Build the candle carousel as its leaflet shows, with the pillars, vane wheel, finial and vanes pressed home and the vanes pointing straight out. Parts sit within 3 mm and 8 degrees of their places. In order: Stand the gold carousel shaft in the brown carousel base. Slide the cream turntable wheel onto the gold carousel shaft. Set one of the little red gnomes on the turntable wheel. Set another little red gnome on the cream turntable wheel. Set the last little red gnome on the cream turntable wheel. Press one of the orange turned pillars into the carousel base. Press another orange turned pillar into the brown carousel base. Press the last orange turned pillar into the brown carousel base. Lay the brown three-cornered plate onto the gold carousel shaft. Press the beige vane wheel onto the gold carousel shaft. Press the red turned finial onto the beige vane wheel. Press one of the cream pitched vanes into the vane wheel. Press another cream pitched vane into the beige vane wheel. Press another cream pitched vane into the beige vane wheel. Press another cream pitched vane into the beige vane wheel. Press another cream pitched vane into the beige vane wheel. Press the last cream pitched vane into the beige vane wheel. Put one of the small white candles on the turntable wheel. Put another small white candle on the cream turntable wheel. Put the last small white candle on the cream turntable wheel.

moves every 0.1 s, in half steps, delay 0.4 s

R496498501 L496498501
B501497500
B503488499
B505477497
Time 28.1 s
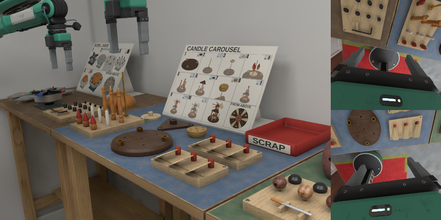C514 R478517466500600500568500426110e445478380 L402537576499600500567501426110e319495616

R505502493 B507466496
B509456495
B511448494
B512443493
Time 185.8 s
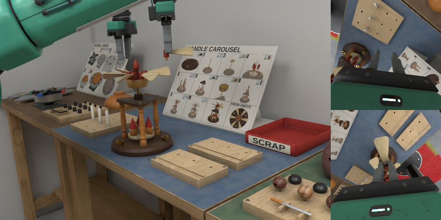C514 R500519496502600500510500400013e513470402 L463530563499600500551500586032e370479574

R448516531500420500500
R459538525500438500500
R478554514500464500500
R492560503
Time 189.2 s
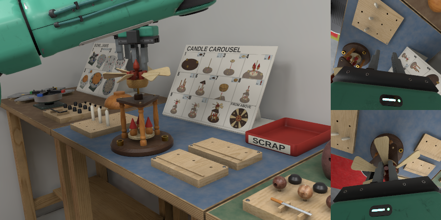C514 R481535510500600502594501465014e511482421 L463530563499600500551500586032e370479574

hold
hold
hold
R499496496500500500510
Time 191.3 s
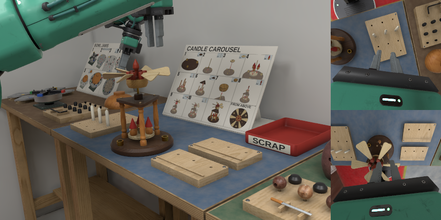C514 R496517500500600501572501430023e513472408 L457544561461591487470501596025e385483569

R575524451500516500500 L470564454493482505500
R562518459500508498500 L471550460
R548514470500504498500 L479536469
R533508480500502500500 L485526480
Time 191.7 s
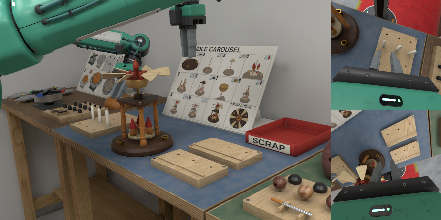C514 R518525486499600500541501409023e517477393 L451565552457576452425499566025e384498572

R516504489 L492514489
hold
hold
hold
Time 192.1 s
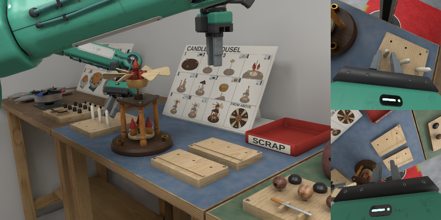C514 R532529477500600500533500406023e518481384 L446577544459574446420499559025e379505574

hold
hold
R496496501
hold
R496498501
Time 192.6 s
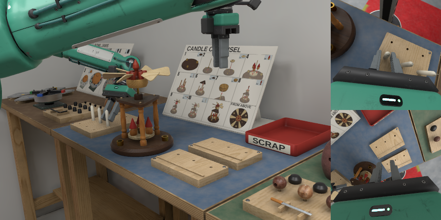C514 R534530475499600500533500406023e519481383 L445579543459574446420499560025e379506575

hold
hold
L496498501500498500475
hold
hold
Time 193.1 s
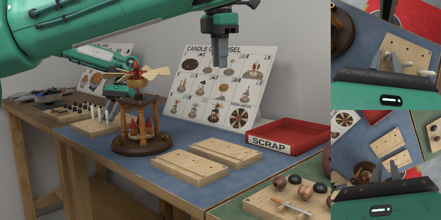C514 R534530476499600500533500406023e519481384 L445579543459574446420499560025e379506575

hold
hold
hold
hold
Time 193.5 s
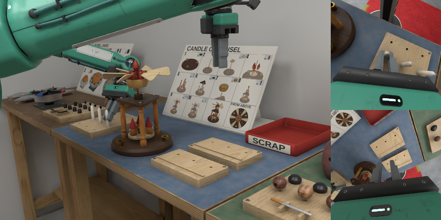C514 R534530476499600500533500406023e519481384 L445579543460574446419499559011e378506575

L498472498
L504446497
L526426496500496500500
L551418492500492500500e540462483
L581422487500488500500e566470473
L601434483500486502500e587488461
L610454478500486500500e597498452
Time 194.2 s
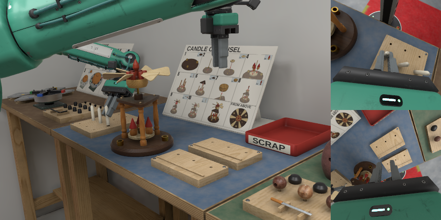C514 R534530476499600500533500406023e519481384 L445573543460574446419499559011e378503575

L605470473500486500500e595506446
L578488469500488500500e571508454
L545510466502490498500
L510534462
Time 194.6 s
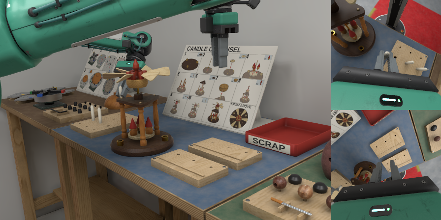C514 R534530476500600500533500406023e519481384 L462557540464574443415499552011e390497569

L486550454
L476556453
L477554457
L482542464
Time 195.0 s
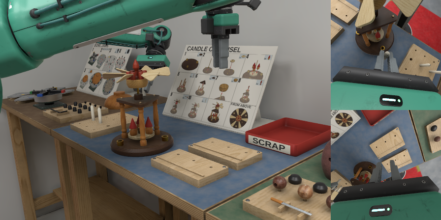C514 R534530476499600500533500406023e519481384 L480554533469574440410498544011e404497560

L488528474
L492514487
hold
hold
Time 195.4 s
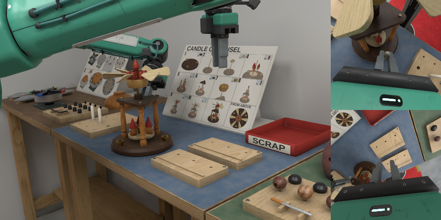C514 R534530476499600500533500406023e519481384 L476566523470574440410499544011e401502562

hold
hold
hold
L496498501
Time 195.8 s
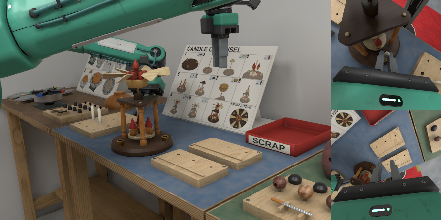C514 R534530476499600500533500406023e519481384 L474570520470574440410499544011e401504563

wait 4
L496502501498500502500
L496506501
L498510500
L498510498
L498510498
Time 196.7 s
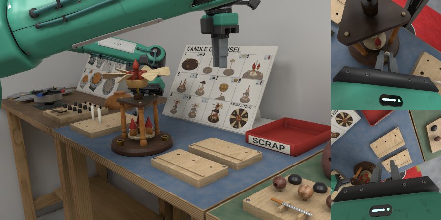C514 R534530476499600500533500406023e519481384 L474570520470574440410499544011e401504563

L498510498
L496510501
L496508501
L498508500
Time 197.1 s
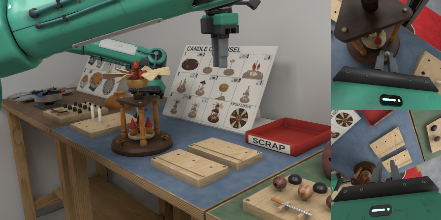C514 R534530476499600500533500406023e519481384 L474572520469573439410498543011e401505563

L498506500
hold
hold
L498502498502500500514
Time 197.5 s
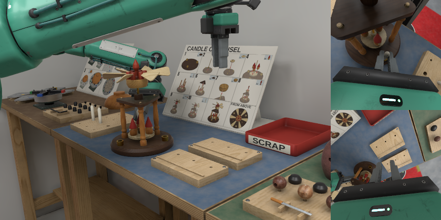C514 R534530476499600500533500406023e519481384 L474575520469573439410498544011e401507562

hold
hold
hold
L496496501
hold
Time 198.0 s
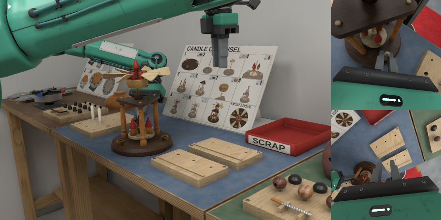C514 R534530476499600500533500406023e519481384 L474575520469573439410498544012e402507562

hold
L504480513
L511460533
L520440547
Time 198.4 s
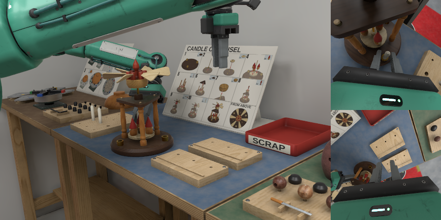C514 R534530476499600500533500406023e519481384 L474576520469574440410498544025e402507562

L522428557
L516430560500502500500
L501444557500506500500
L468466562500516500500
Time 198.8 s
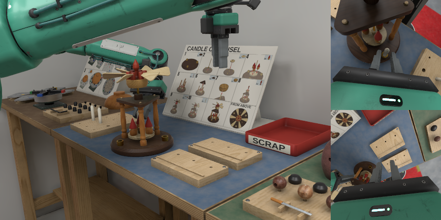C514 R534530476499600500533500406023e519481384 L476572524469574440410498544025e402505562

L435484572500524500500
L410506571500530500500e461496525
L397520564500534500500e452498530
L393532552500534500500e444500531
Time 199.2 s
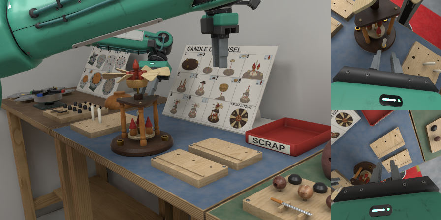C514 R534530476499600500533500406023e519481384 L480558537468573440411498545025e405500559

L395542541500532500500
L406552521500526500500
L419556503500518500500
L441554485
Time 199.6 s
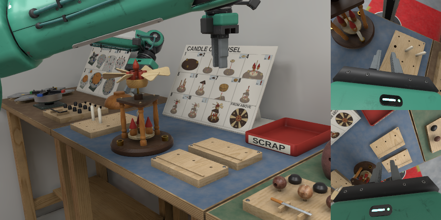C514 R534530476499600500533500406023e519481384 L463558552456573448423498563025e396498566

L459548474
L472538476
L481524483
L490512489
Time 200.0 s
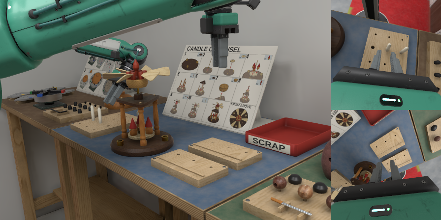C514 R534530476499600500533500406023e519481384 L443569559447573457437499577025e382500573

hold
L498498498
hold
L498498498500500500475
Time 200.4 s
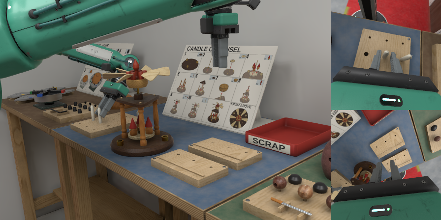C514 R534530476499600500533500406023e519481384 L436578554447573458437499578025e377504575

L500498498
hold
hold
hold
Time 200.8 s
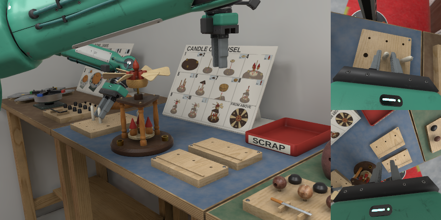C514 R534530476499600500533500406023e519481384 L435579554447573458437499578023e377504575

hold
hold
L499498496
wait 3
L498472498
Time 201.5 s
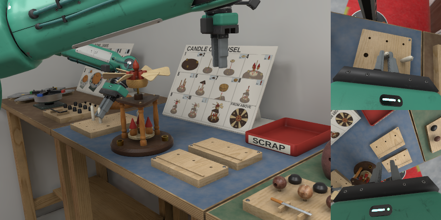C514 R534530476499600500533500406023e519481384 L436579554447573458437499578011e377504575

L497442496502502498500
L498412490507510491500
L499394480512524484500e484432499
L502396463519546468500
L505410446523564456500
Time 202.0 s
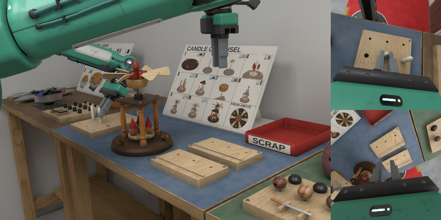C514 R534530476499600500533500406023e519481384 L436576554447573458437499578011e377503575

L508428436518574448500
L509446432510582450500
L510460425501586455500e484480499
L513470419494588461500e490490500
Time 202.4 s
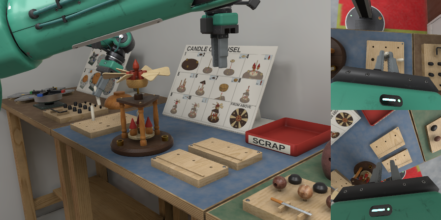C514 R534530476499600500533500406023e519481384 L436556549452584475454500589011e372489576

L512478411489592469500
L507484408489596482500
L507492408493598493500
L506498412500598500500e564500483
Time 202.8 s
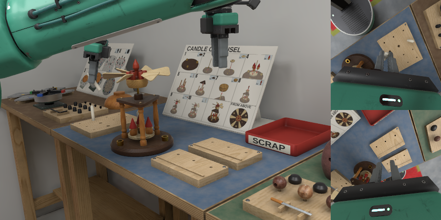C514 R534530476499600500533500406023e519481384 L438543534481598503514500599011e365480575

L506504416509596505500e581490473
L509508419519594507500e597484460
L510514425531592505500e607480446
L515518433538590498500e601472437
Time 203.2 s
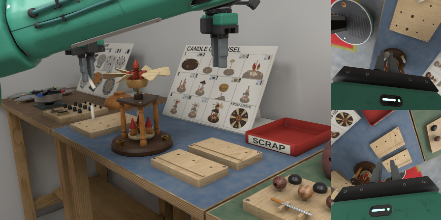C514 R534530476499600500533500406023e519481384 L439540515499600502577500564011e370481575

L521522440545586489500e596470428
L528528447550580482500
L538536457550574472500
L545546468543566467500
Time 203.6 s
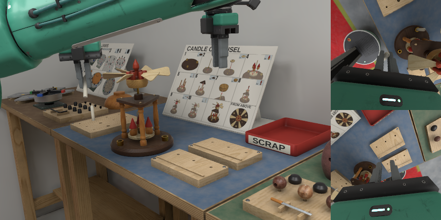C514 R534530476499600500533500406023e519481384 L441542497501599517600500496011e390477565

L548560498526544475500
L549570526512520488500
L545566539503506495500
L538556536
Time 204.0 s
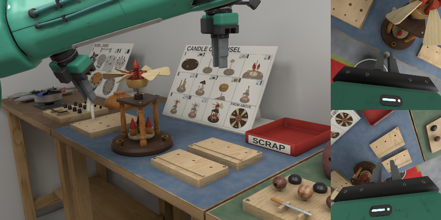C514 R534530476499600500533500406023e519481384 L448549485533585542578500438011e410471548

L527542528498498498500
L517528519
L508514511
hold
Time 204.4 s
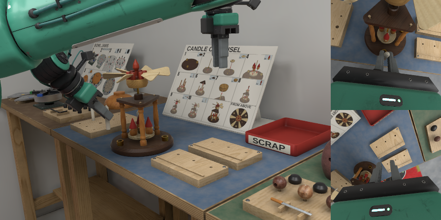C514 R534530476499600500533500406023e519481384 L459563488552574543563501422011e416477544

hold
L496498501
hold
hold
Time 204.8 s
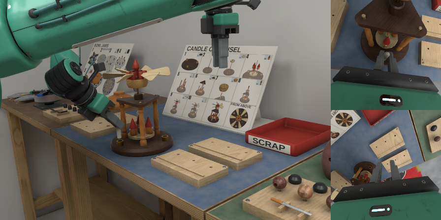C514 R534530476499600500533500406023e519481384 L464570492552574543563500423011e416482546

hold
L496498503
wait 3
L498500498
L498504498
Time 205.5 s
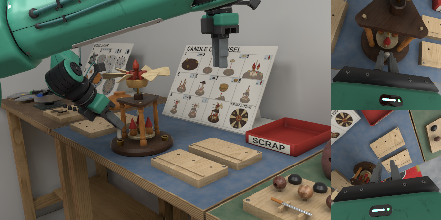C514 R534530476499600500533500406023e519481384 L464570492552574543564500423011e416482546

L496506501502500500500
L496508501
L496510501
L496510501
L496510501
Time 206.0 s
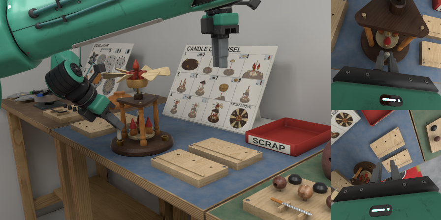C514 R534530476499600500533500406023e519481384 L464571492552574543564500423011e416483546

L496514501
L498498500
hold
hold
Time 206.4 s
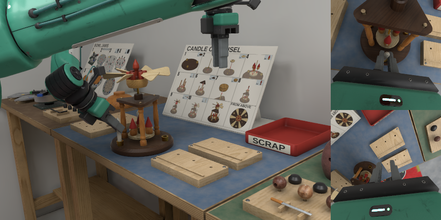C514 R534530476499600500533500406023e519481384 L464572492553573544564500423011e417484546

hold
hold
hold
L496500501
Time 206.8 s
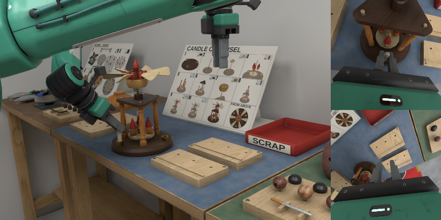C514 R534530476499600500533500406023e519481384 L464572492552574543564500423011e416484546

L496504499498500500500
L496506499
L496510499
L496510499
L496510499
L496508499
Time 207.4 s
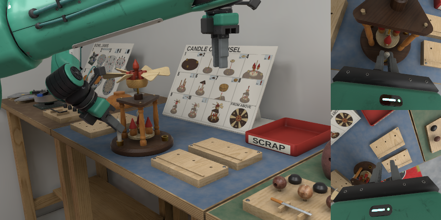C514 R534530476499600500533500406023e519481384 L464573492552574543564500423011e416484546

hold
hold
L498498500500500500500
hold
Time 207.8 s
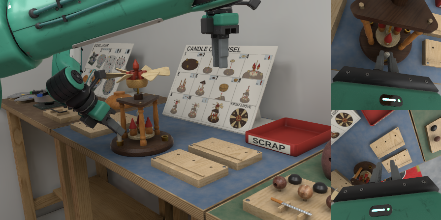C514 R534530476499600500533500406023e519481384 L464575492552574543564500423011e417486546

hold
hold
L498498500500500500514
hold
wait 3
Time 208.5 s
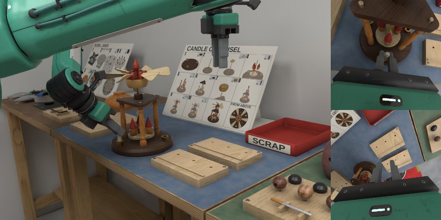C514 R534530476499600500533500406023e519481384 L464575492552574543564500423011e417486546

hold
L484480488
L469460475
L455438463
L445426458
L439428476500492500500
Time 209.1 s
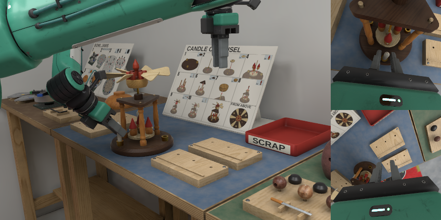C514 R534530476499600500533500406023e519481384 L464575492552574543564500423025e417486546

L440438504502482498500
L435454549504470497500
L431470586506460497500e448448527
L435486610505456495500e435450535
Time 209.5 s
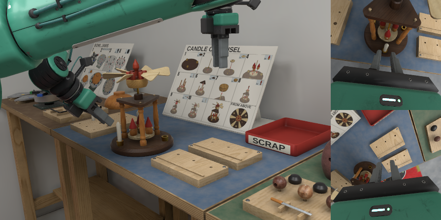C514 R534530476499600500533500406023e519481384 L455563485552574543564500423025e417479543

L444498617507454495500e431480552
L451510620506456497500
L455520621506460499500
L461530620506464499500
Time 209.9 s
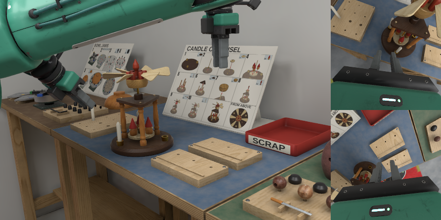C514 R534530476499600500533500406023e519481384 L442552495544572554578500437025e410470546

L467536619506468499500
L474542616506474499500e425540551
L480548611504478499500
L486554602504484499500
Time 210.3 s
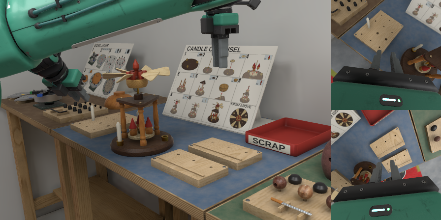C514 R534530476499600500533500406023e519481384 L432554521526568569594500465025e395469559

L493556590504490499500
L498552573e467540522
L501546557e465556522
L501536542e465556520
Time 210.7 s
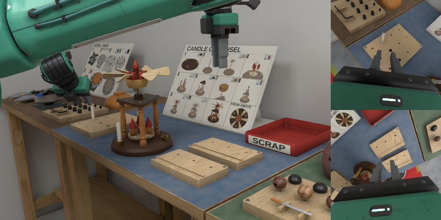C514 R534530476499600500533500406023e519481384 L428564546511566575599500485025e379476570

L499524531e476536512
L500512514
L500502502
L500498498
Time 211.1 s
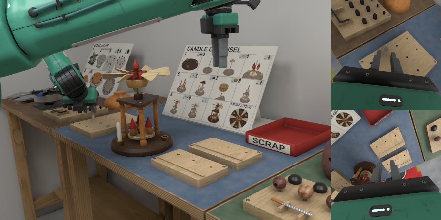C514 R534530476499600500533500406023e519481384 L428575563508564576599500490025e371485575

hold
hold
hold
hold
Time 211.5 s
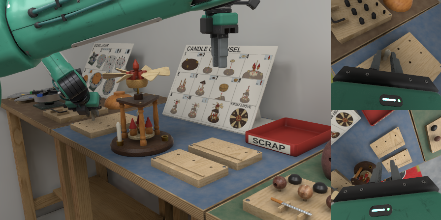C514 R534530476499600500533500406023e519481384 L428579567508564576599500490025e368490577

L500498498
hold
hold
hold
L498498498500500500476
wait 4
